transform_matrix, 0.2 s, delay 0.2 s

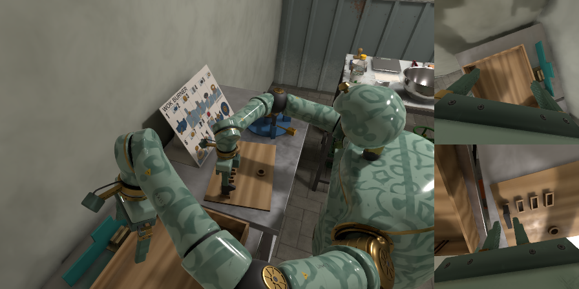R 487 -1 110, 0 0 -100, 17 -99 0, 27. L 551 388 308, 17 29 -94, 84 -54 -2, 110. Base. Camera 246 588 815, 32 -69 -65, -92 -40 -3
right matrix: 0.985 0.171 0.002 0.487 0.171 -0.985 0.004 -0.001 0.003 -0.003 -1.000 0.110; gripper: 0.027
left matrix: 0.514 0.841 0.168 0.551 0.789 -0.540 0.294 0.388 0.338 -0.019 -0.941 0.308; gripper: 0.110
base: 0.000 0.000 0.000

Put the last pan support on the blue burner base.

right matrix: 0.984 0.179 0.001 0.488 0.179 -0.984 0.003 -0.001 0.002 -0.003 -1.000 0.082
